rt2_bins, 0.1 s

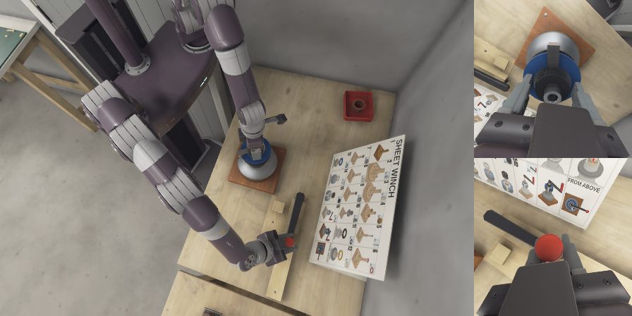R 643 -202 78, 44 55 -71, 78 -62 1, 31. L 392 -5 199, 1 0 -100, -62 78 0, 69. Base. Camera 619 -305 1033, -28 26 -92, 84 54 -11

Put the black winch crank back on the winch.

0 128 127 136 128 128 128 197 129 128 129 128 128 128 52 128 128 128
